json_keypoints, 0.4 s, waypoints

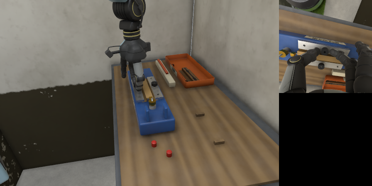R 648 34 103, 1 0 -100, 46 89 0, 28, tips 0 -28 176, 30 98 175, 0 23 178, -30 97 175. Camera 198 -487 455, 57 65 -50, 72 -69 -7
{"arm": {"points": [647.4, 34.1, 222.7, 637.5, 13.1, 102.5, 659.2, 55.4, 102.8], "thumb": [0.0, -28.1, 176.3], "index": [30.3, 97.9, 175.1], "middle": [0.0, 22.8, 177.7], "ring": [-30.3, 96.8, 174.5]}}

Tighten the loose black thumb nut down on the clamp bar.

{"arm": {"points": [647.6, 34.1, 235.3, 637.7, 12.9, 115.2, 659.6, 55.6, 115.4], "thumb": [0.0, -27.1, 175.3], "index": [30.3, 121.2, 160.2], "middle": [0.0, 23.8, 177.6], "ring": [-30.3, 119.8, 160.8]}}
